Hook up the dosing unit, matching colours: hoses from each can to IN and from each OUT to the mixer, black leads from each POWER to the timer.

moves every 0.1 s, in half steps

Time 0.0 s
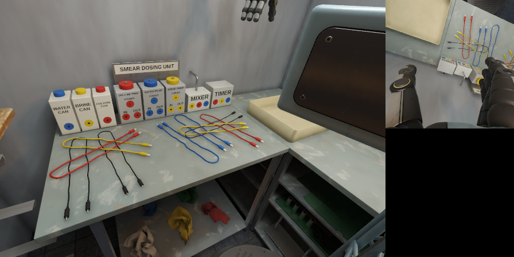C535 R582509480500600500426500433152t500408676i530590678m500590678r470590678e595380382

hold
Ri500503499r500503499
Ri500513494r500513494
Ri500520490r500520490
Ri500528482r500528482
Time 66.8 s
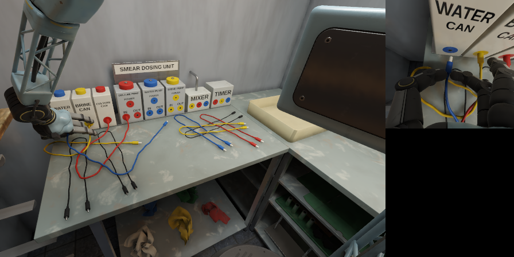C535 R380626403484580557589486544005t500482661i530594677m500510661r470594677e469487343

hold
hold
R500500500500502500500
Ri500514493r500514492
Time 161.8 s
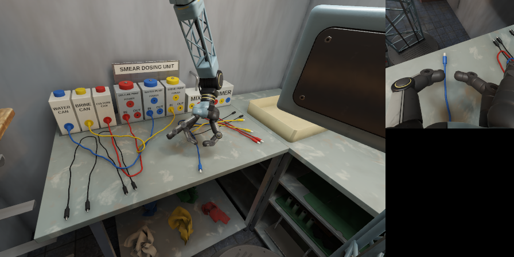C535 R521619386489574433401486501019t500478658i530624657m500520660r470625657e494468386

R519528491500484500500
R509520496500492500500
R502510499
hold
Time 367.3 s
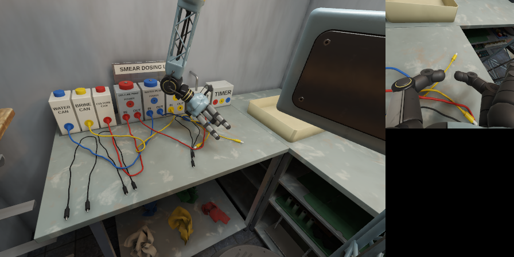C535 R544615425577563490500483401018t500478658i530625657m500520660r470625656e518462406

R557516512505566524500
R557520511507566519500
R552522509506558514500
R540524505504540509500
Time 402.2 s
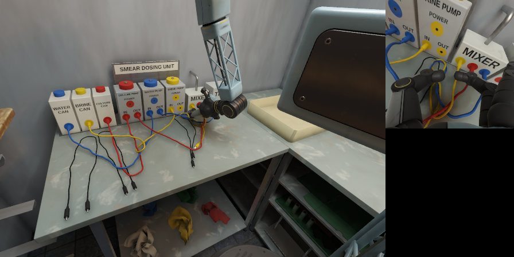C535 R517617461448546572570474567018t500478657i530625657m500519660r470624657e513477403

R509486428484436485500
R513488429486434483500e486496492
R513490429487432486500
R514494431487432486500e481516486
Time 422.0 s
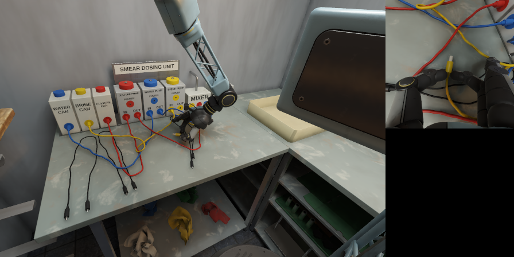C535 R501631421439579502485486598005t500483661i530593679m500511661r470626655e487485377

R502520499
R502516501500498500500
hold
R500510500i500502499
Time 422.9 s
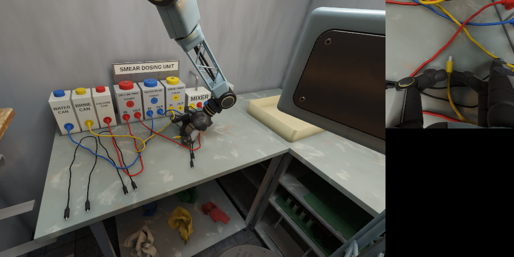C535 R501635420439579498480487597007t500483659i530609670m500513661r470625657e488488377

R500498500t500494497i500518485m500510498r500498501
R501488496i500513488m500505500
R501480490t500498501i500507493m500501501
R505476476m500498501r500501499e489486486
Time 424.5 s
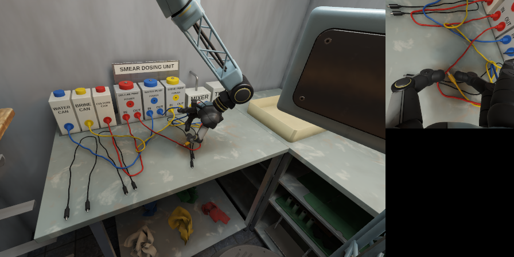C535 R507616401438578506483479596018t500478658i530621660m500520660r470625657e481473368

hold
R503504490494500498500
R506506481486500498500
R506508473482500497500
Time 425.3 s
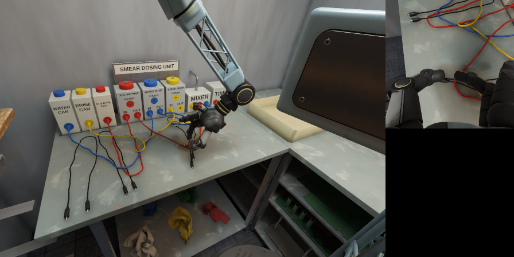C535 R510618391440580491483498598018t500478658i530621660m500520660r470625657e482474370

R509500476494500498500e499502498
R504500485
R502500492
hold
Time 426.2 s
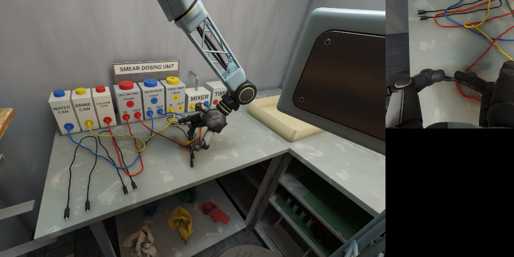C535 R511618391441579485471496596018t500478658i530621660m500520660r470625657e482476370

R507496548514450510500e504532507
R506498552514446510500e511538514
R505500556512446510500e514538517
R504502557509446511500e515536519
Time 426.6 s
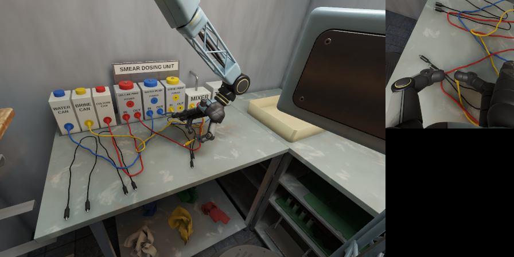C535 R512617400443577472441485579018t500478658i530621660m500520660r470625657e484483372

R502504557509450511500e519536522
R501506548507458510500e517532520
R499504537504468507500e516526517
R500502523503480505500e508512509
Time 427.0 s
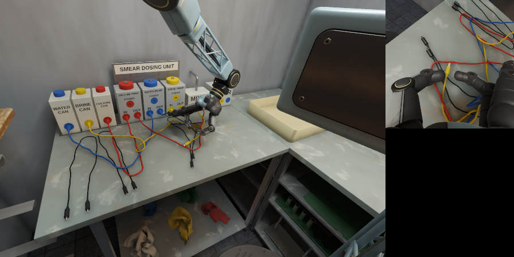C535 R513618411451575456417476550018t500478658i530621660m500520660r470625657e488490377

R499502510501492502500e503508503
R499500504502498501500
hold
hold
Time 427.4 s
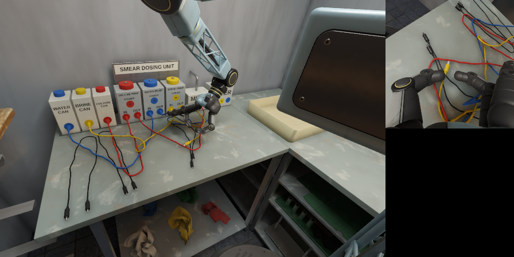C535 R513618413453575454415475546018t500478658i530621660m500520660r470625657e488491377

hold
R493510494509500484500t500498500m500502500
R485522487518500468500
R477532481524500461500m500502500
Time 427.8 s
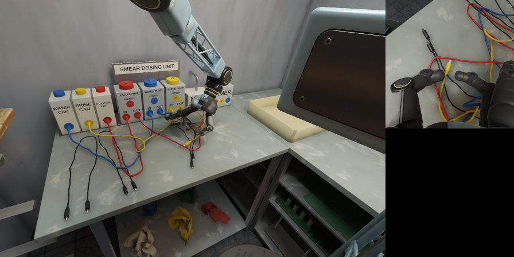C535 R511621411464585461412484545021t500477658i530621660m500521660r470625657e482491369

R478538481524500461500
R486540490517500470500e458524409
R493540496511500482500e480532446
R498540499
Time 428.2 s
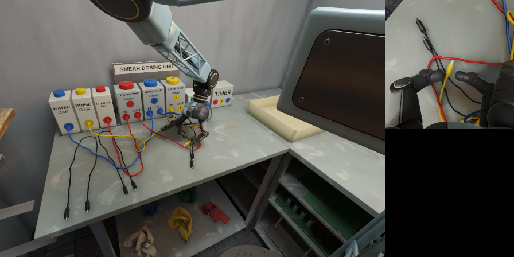C535 R508630410481594471410495544022t500476658i530621660m500522660r470625657e474495351

R499536502
R502526501
R502518501
R499510502
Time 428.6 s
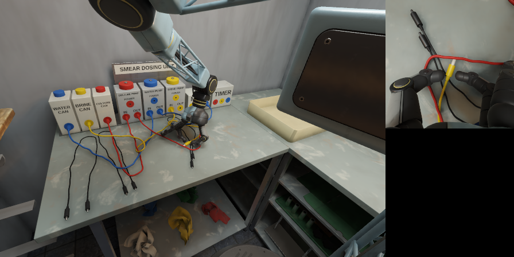C535 R509635410481594471410495544022t500476657i530621660m500522660r470625657e475499352

R499506502
hold
hold
R499502502m500498500
Rm500495500
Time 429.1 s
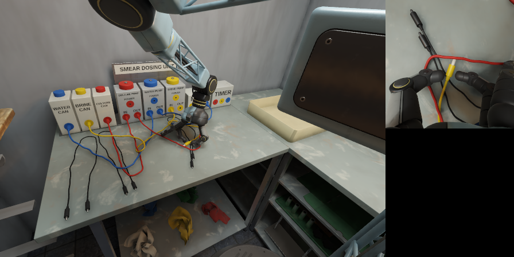C535 R509635410481594471410495544022t500476657i530621660m500521660r470625657e475499352

R499502502m500495500
Rm500495500
Rm500495500
Rm500495500
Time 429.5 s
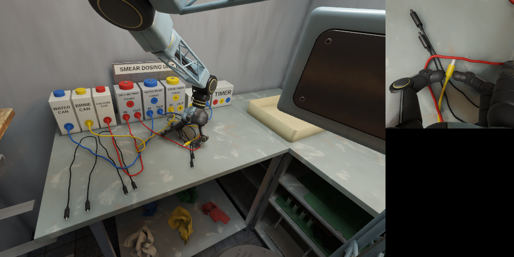C535 R509635410481594471410495544016t500476657i530621660m500515660r470625657e475499352

Rm500495500
Rm500495500
Rm500495500
Rm500494500
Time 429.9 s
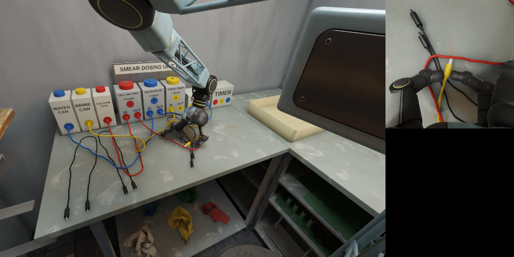C535 R509635410481594471410495544011t500476657i530621660m500510661r470625657e475499352

Rt500503500i500503497m500497498
R499500502t500506499i500500499m500493495r500497503
Rt500509498i500496503m500489493r500493506
R498500501t500510497i500494505m500488493r500491508
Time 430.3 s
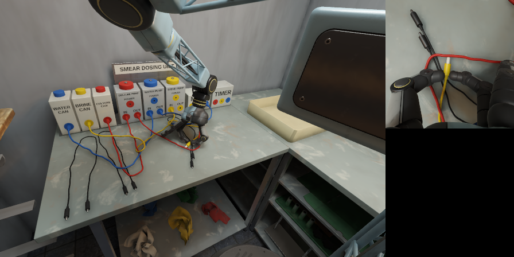C535 R509635410481594471410495544008t500478658i530615665m500508660r470621660e475499352

Ri500494504r500492506
Ri500496503r500492506
Rt500509496i500496502m500488493r500491507
Rt500509496i500494504r500492506
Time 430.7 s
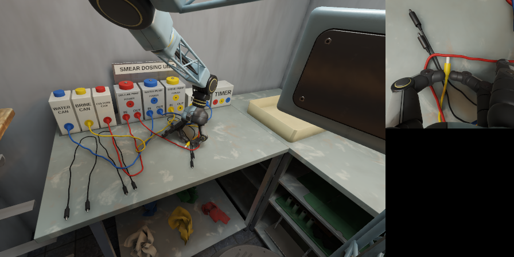C535 R508635410480594472410494544007t500478658i530609669m500509660r470615665e474498352

Ri500496503m500487493
R502502499i500494503
R502496501t500509496i500497502
R502490501
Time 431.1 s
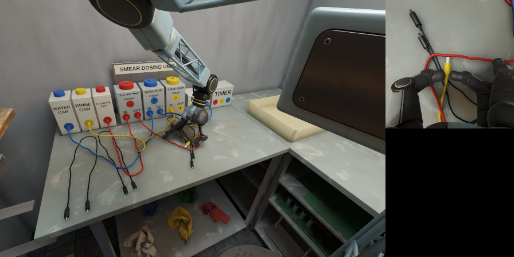C535 R508634410480594472410494544007t500479658i530604672m500509661r470613667e474498352

R497484497500502500500i500497501r500494504
R490480493503506505500t500510495i500499500e493484490
R480482484504510507500t500507496i500499500m500490494r500496502
R471488473505514510500t500506498i500497501m500492496r500496502
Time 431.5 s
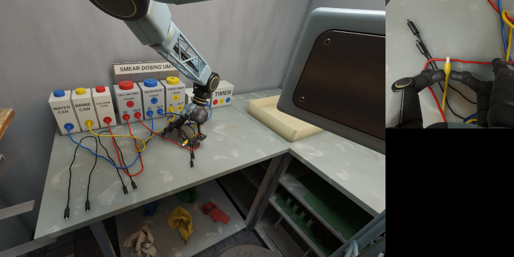C535 R505630408474594476413489549007t500479658i530603673m500509661r470607671e473494350

R463496462505516510500r500496502
R462502458504516507500r500496502e485480466
R462504458502516507500i500497501r500496502e484484462
R469508464503516505500
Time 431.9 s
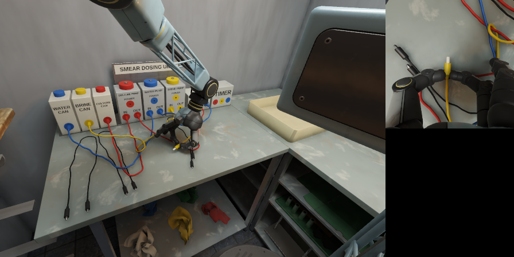C535 R497631399466592482421482559007t500479659i530598675m500509662r470602673e470489343

R482516476503512503500t500505497i500499500r500496502
R493518490501508502500
R501518498
R503516503
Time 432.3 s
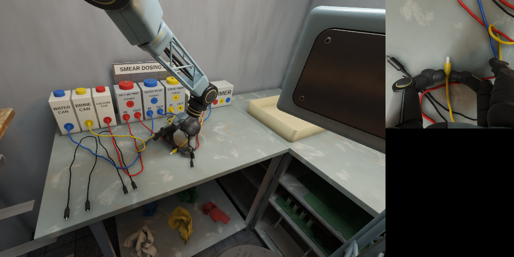C535 R495634397464592485424481562007t500479659i530597675m500509662r470599675e469490341

R503510503
R501508502t500506498i500499501m500490495r500498501
Rt500507497m500489494r500497501
Ri500498501m500488493
Rt500508496m500487492r500497501
Rt500509496m500485492
Rt500506497m500489494r500499501
R500504500t500502499m500497498r500500501
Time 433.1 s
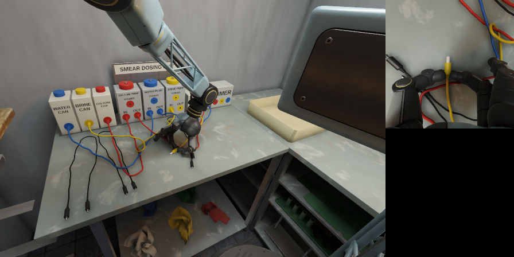C535 R495635398464592485424481562007t500480658i530595676m500510662r470596675e469490342

Rt500499500i500501500m500501500r500501500
R500504500500500500500
R502504501498500501500t500498500m500501500r500502499
R502506501483496509500m500501500r500501499e519516547
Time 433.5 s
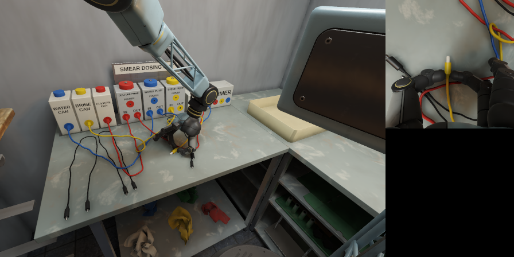C535 R495635398464592485425481563009t500479658i530596676m500511661r470598675e470490343

R504506501466492515500t500495500m500504500
R507508504464492517500t500492501i500510494m500509500r500509495
R504512501467494513500i500517490m500510499r500513492
R500514500477496506500t500498500i500519488m500506499r500516489
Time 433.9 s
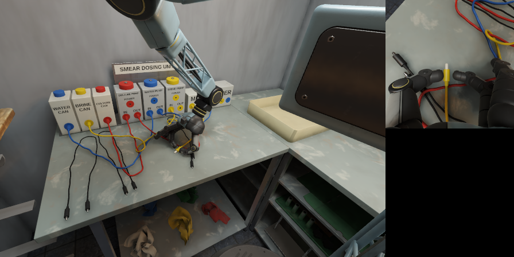C535 R496635397454582465424484563020t500475657i530604671m500518661r470609669e478495360

R500512500487498500500i500518488m500502499r500516488
Rt500499503r500513489
Ri500508493m500499500r500513488
R498508501i500504496r500504497
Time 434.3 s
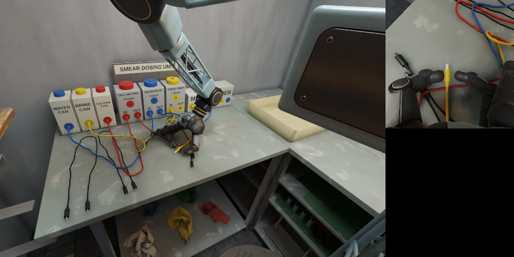C535 R497635397454580460423487563021t500476655i530621660m500520660r470624657e479496362

Rt500497505r500499501
R498508501499500502500
hold
R498510499t500496505
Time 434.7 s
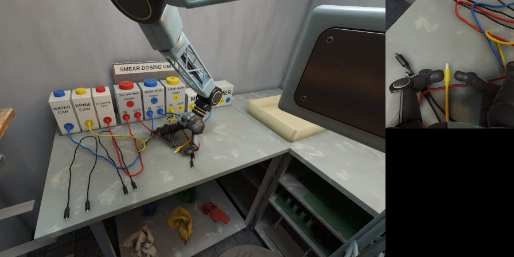C535 R497635397455580460423488563020t500476657i530624657m500520660r470625656e479496362

R498508499
R501504498e501510498
R502500499501498502500
R510500503501494502500t500495504
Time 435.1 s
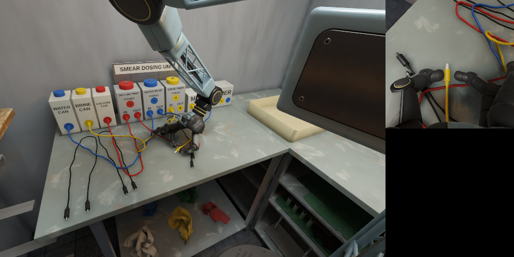C535 R497635397455580459423488562021t500475659i530624657m500520660r470625656e479496362

R514500508499492502500
R518504511
R516508511t500497501
R510510507
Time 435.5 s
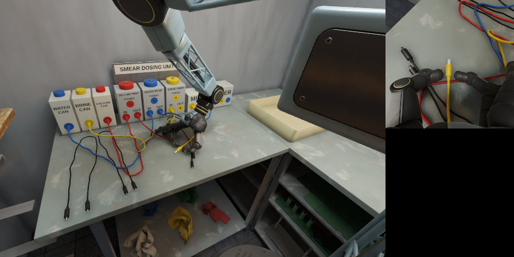C535 R500635399456579457421488560022t500474659i530624657m500520660r470625656e480497364

R505512504t500497501
R503512503t500497501
R503512503
hold
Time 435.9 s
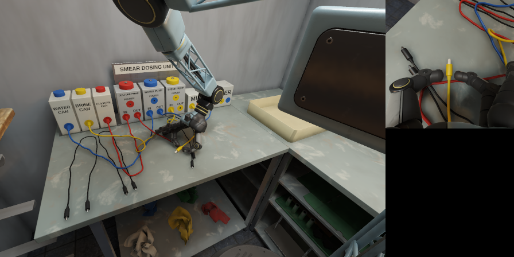C535 R500635399456579457421489560022t500475658i530624657m500520660r470625656e481498364

hold
Rt500496502
Rt500502501m500497500
R503506503t500505501m500495500
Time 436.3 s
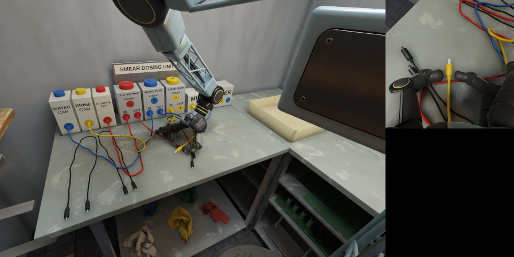C535 R500635399456579457421489560020t500475658i530624657m500518660r470625656e481498364

R503504503t500505501m500495500
Rt500505500m500495500
Rt500504500m500495500
Rt500504500m500495500
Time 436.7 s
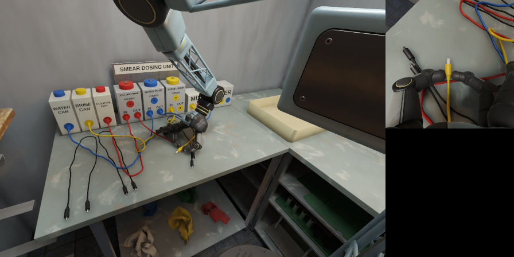C535 R500635399456579458421488560010t500479658i530624657m500513661r470625656e481498364

R498502501t500500499m500498499
Rt500503499i500498502m500494497r500497503
Rt500506497i500495504m500491494r500493506
Rt500507497i500493506m500489494r500493506
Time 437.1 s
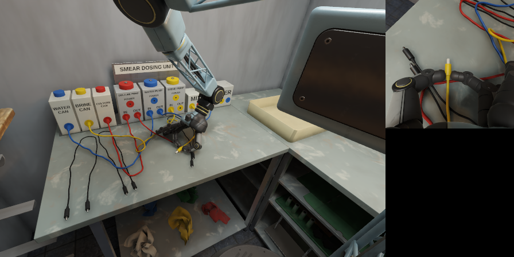C535 R500635399456579458421488560008t500480658i530621659m500511660r470621660e481498364

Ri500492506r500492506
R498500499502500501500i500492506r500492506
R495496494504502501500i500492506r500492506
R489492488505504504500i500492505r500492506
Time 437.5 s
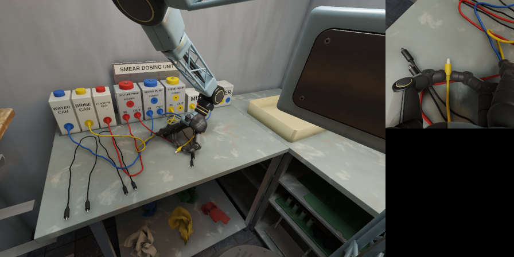C535 R499634399455580460422486561008t500480658i530612667m500511660r470614665e480497364

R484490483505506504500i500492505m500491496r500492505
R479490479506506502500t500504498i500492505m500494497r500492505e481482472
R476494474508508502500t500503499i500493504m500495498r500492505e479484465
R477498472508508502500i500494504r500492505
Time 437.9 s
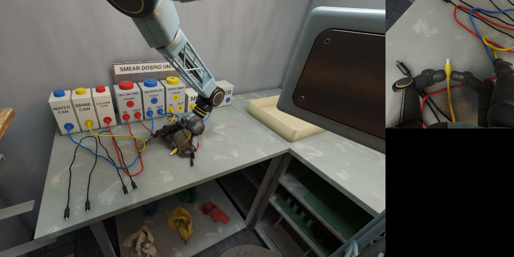C535 R494633394451580467426481564007t500480658i530603672m500511660r470605671e477493358

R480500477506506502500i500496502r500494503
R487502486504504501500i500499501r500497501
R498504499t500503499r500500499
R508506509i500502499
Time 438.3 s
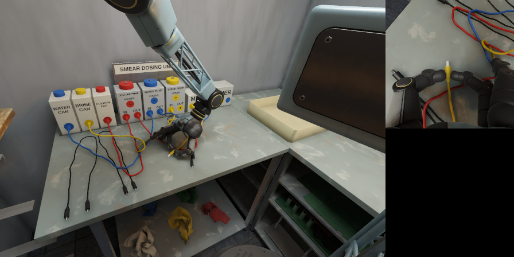C535 R493634392450581470427479565007t500481658i530601673m500511660r470601673e475491355

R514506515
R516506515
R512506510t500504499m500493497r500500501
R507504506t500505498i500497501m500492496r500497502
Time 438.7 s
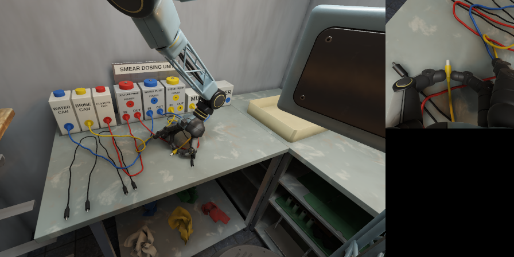C535 R495634395450581470427479565007t500481658i530602673m500511661r470603672e477493358

Ri500495502r500495503
Rt500506497i500495503m500490495r500494503
Ri500496502m500489494
Rt500507497r500495502
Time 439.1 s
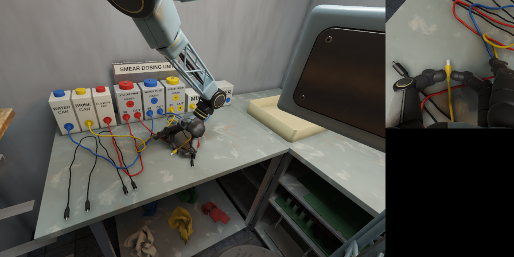C535 R495634395449581470427479565007t500481658i530597675m500511661r470599674e477493359

Ri500498501
hold
Rm500488494
hold
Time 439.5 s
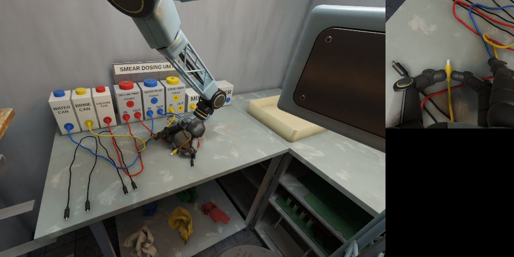C535 R495634395449581470427478565007t500481658i530595676m500512661r470598675e477493358

Ri500499500
Rt500505497i500505498m500492495r500502499
Rt500501498i500517491m500500497r500516491
R501504498t500498500i500520489m500507499r500518490
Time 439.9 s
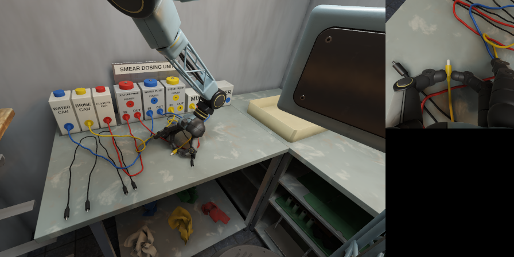C535 R495635395450581470427479565008t500482657i530605671m500512660r470606671e477493358

R500504500t500497500i500517489m500508499r500520487
R503504503494494498500t500496501i500512491m500508501r500514489
R506506508488490497500t500496501i500506495m500504500r500510492
R508506509487488494500t500496501i500506495m500501500e511522514
